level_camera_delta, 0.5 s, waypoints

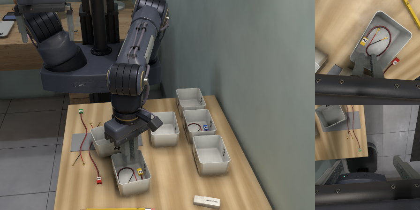R -289 367 879, 0 100 0, -99 0 -13, 110. L -67 604 674, 0 100 0, -72 0 -69, 13. Camera 659, 0 55 83, 100 -1 0

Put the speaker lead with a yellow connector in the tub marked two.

R500500500500500500500 L500539500500500500500
